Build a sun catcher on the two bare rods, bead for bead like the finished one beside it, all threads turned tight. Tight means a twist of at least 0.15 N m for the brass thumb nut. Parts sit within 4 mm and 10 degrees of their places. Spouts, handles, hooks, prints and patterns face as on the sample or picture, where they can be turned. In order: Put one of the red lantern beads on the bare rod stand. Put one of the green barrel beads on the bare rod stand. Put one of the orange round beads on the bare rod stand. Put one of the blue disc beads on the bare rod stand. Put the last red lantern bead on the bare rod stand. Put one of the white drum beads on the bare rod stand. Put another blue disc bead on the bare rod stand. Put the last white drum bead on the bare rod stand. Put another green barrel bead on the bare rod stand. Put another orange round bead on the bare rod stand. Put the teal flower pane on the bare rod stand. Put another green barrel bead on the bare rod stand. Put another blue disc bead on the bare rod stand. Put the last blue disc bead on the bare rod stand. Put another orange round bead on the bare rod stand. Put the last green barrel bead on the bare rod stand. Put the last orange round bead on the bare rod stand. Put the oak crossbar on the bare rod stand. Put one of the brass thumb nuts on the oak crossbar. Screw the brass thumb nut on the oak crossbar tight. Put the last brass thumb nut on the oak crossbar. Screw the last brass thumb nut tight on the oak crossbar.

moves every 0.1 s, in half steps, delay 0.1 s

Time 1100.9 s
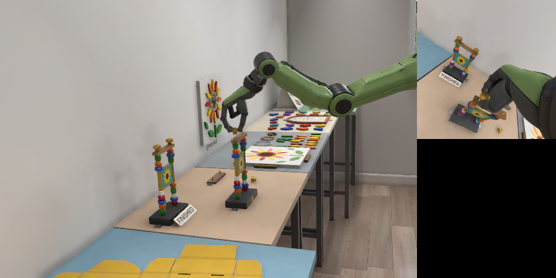C513 R516570599501600499408501539017t514531624i523563625m507562625r490543556e602554610

R499502498503496496500
R499502498503494496500
R499502498503494496500
R499502498503496496500t502514496
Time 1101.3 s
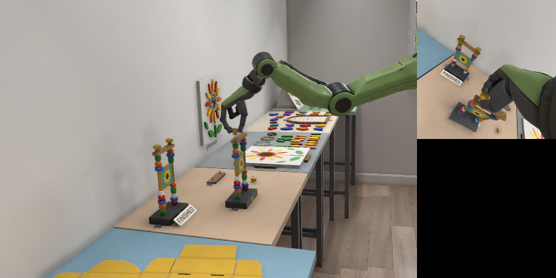C513 R516571599503600500407503536017t514531624i523563625m507562625r490543556e602553609

R499506498501496497500
R499506498501498497500
R502508499
R500508500
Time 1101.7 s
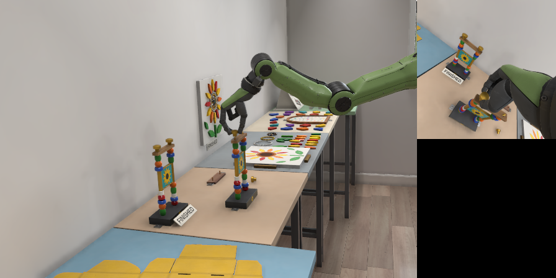C513 R516572599505600501406504534017t515531624i523563625m507562625r490543556e601553609

R500510500500502500500
R500510500
hold
hold
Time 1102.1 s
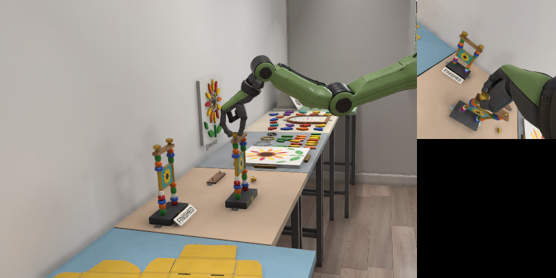C513 R516574599505600501407504535017t515531624i523563625m507562625r490543556e602553609

hold
R502500499497506506500
R504500500495516512500
R505500502489524513500
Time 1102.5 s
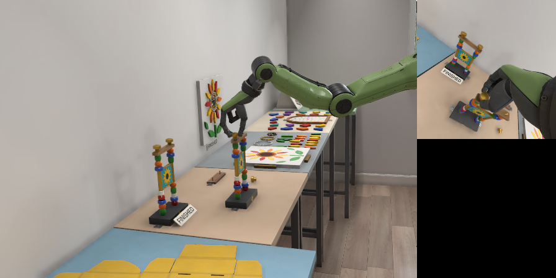C513 R516574599500600498409501542017t514531624i524563625m507562626r490543556e603556610

R504498503484530512500
R504500503483532510500
R504500503484532512500t503513496m499493497
R505500502485526511500
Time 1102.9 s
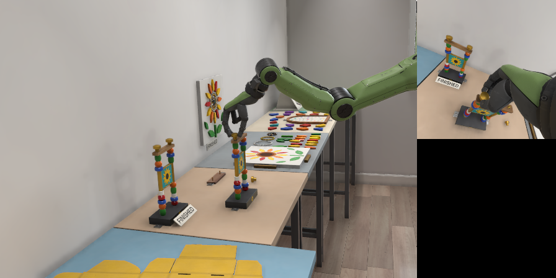C513 R516574599492599488419500558017t515531624i524563625m507562625r490543556e604559612

R504500500487522510500
R503500501
R502500499497504504500
hold
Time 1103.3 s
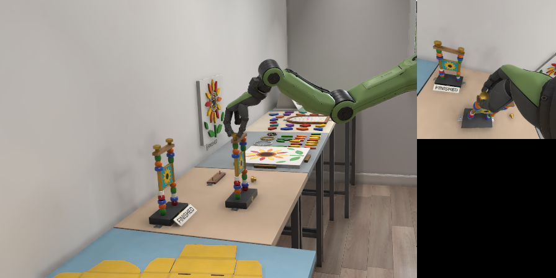C513 R516574599486598484425500566016t516531624i524564626m506562625r490543556e605560613

R502500499500500500500
Rt501510497i499493498m500496499
R501498497t500503499i500498499m500499499
R501496497t500499500i500501500m500501500
Rt500498500i500502500m500502500
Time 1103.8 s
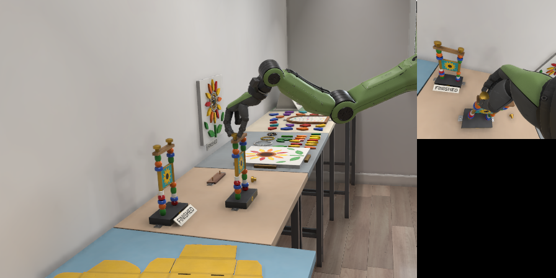C513 R516574599486598484425500566018t516531624i524565626m506562625r490543556e605560613

R499498498500498500500t500497500i500503500m500503500
R497500495505490497500t500496500i500504500m500504500
R495502491509480492500t500495500i500504500m500507500r500498504
R494500490513474490500m500505500r500497506
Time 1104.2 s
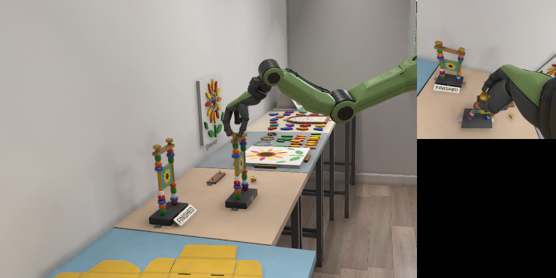C513 R516574599488598485422500563026t516527624i524569626m506567625r490543556e604559612

R494500490513474490500t499497500r500498508
R495500491514474492500
R495498491512474493500r500500504
R494498490513474495500
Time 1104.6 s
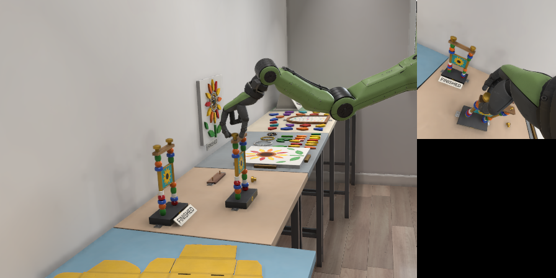C513 R515574597497600493412500547032t515523624i524570626m506571625r490540564e603557610

R497498486513474495500
R508500470510478497500
R520500459503486498500
R522500474500498500500
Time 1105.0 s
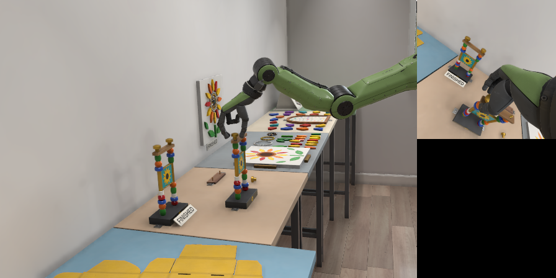C513 R516574592500600500405500531032t515523624i524570626m506571625r490540566e603557607

R516500500498506501500
R502500520500508500500
R495500528499508498500
R504500544499516498500m499499500
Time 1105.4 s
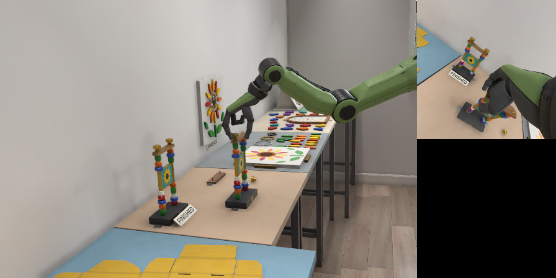C513 R518574592500600500406500534033t515523624i524570626m508571625r490540566e603558608

R519502554500522500500
R531502542500522500500m498493499
R527500524500514500500m499493498
R489498525501504497500i498491499m500498500
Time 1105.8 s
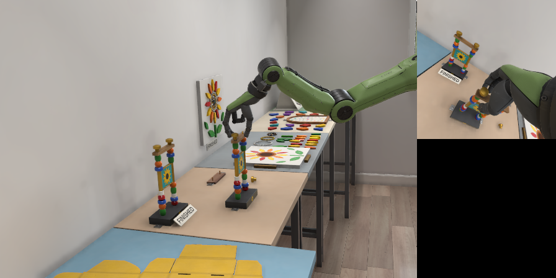C513 R521574601500600500411500546036t515523624i525578626m506570625r490540566e605560613

R450500530501492497500i499490498m500501500
R445500517500486500500
R465502495501486502500i500501500
R489498481499490503500
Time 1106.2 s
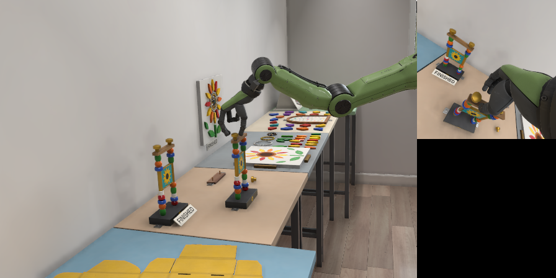C513 R513575605501600500409501541032t514523624i524568625m506570625r490540566e602553611

R502498476t502502500
R502500471500494500500t505503500
R493500472500490500500t507504500
R483500478500488500500t507505500
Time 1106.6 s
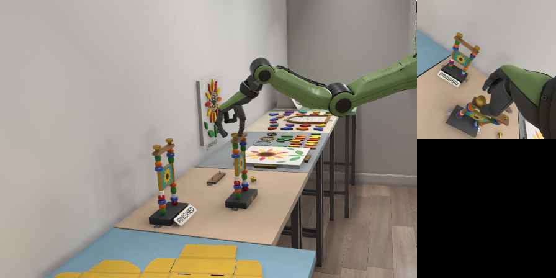C513 R513574600501600500407501536036t511519624i524570625m506571625r490540566e602553609

R482500480500490500500t506507500
R513500465t503508499
R547500448t501506499
R545500458t498500500
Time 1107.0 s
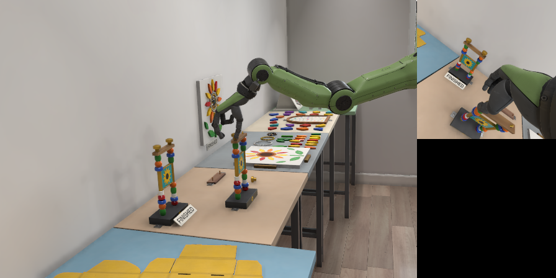C513 R513575594501600500405501530030t518525624i524570625m506571625r490540566e602556606

R521498481t497498500
Rt497497500
hold
hold
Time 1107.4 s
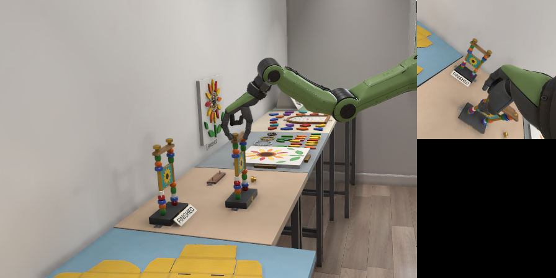C513 R517575590500600500405500530032t515524624i524570625m506571625r490540566e603558606

hold
hold
hold
hold
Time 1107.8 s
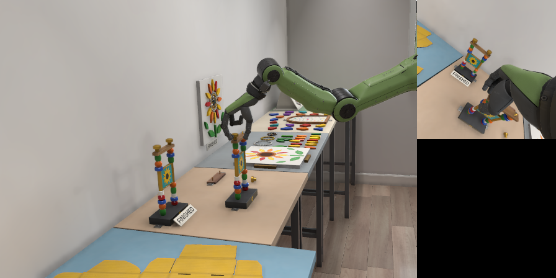C513 R517574590500600500405500530032t515523624i524570625m506571625r490540566e603558606

R506498506500504500500
R511498515500508500500
R504498523500508500500
R495502528500508500500
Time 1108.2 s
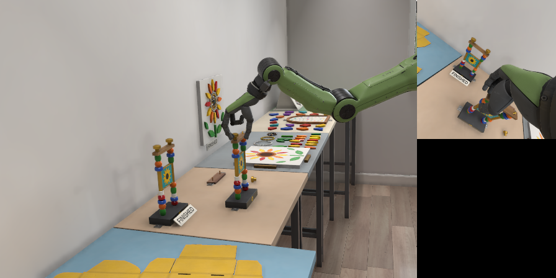C513 R518574592500600500406500534033t515523624i524570625m507571625r490540566e604558607

R504502544500514500500m499499500
R519502554500522500500
R531502542499522498500m498493499
R527500524501514497500m499493499
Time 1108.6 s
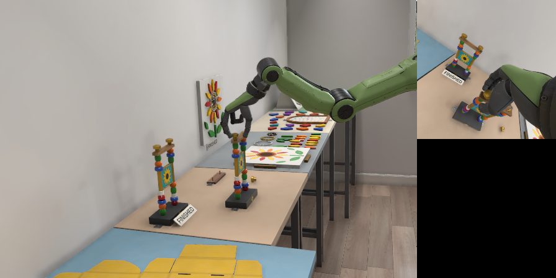C513 R519574599499600500410500543036t515523624i525576626m506572626r490540566e604559612

R489500522502502499500i499492499m500499500
R450500530500492500500i499491499
R445500517500486500500
R465502495500486500500i500500501
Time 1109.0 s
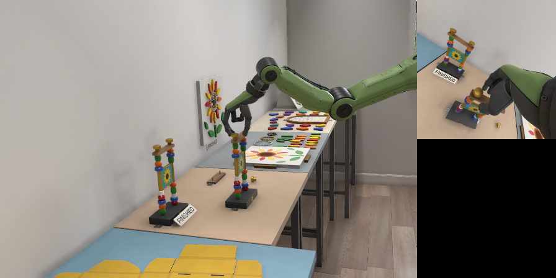C513 R514574605501600500409501542031t515523624i523568625m506570625r490540566e602554612

R490500478500490500500i500502500
R504498475
R502500471501494502500t505502501
R493500472501490502500t507504500
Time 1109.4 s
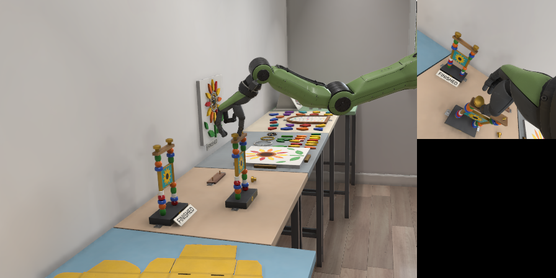C513 R513574601501600500407501537035t510520624i523570625m506570625r490540566e602554610

R483500478500488500500t507505500
R484502479500490500500t506508499
R513500465t503508499
R546500451t501506499
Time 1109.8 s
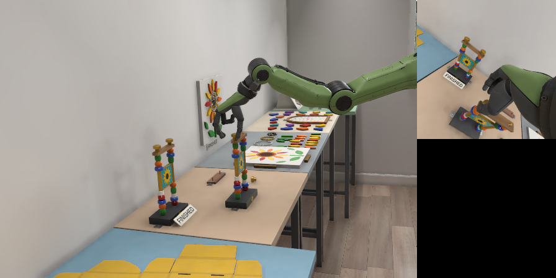C513 R511574596500600500405500530032t518524624i523570625m506570625r490540566e601553607

R549500465500504500500t498500500
R532500496500508500500t497497500
R506500519500508500500
R493502529499508498500
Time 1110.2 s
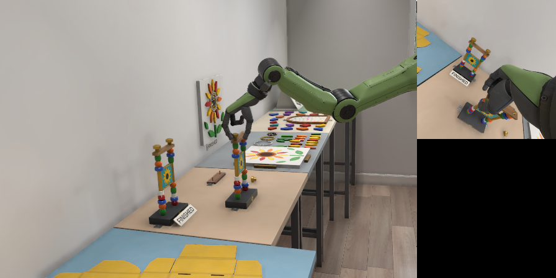C513 R518574591499600500406499533031t516525624i523570625m507571626r490540566e604559608

R501500543499516498500
R517500555499522498500
R530502545501522497500
R527500524502514499500m499493498
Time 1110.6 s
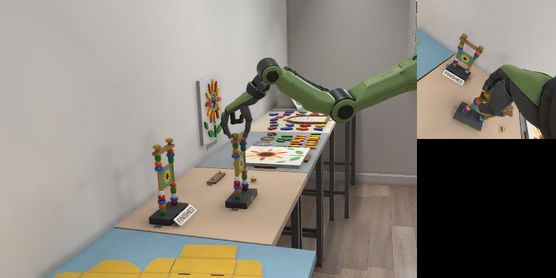C513 R519574600500600500410500544036t515523624i525577626m506571626r490540566e604559612

R490500524502504499500i499492499m500499499
R449500528500492500500i499491499
R444500518500486500500
R463502496500486500500i500500501
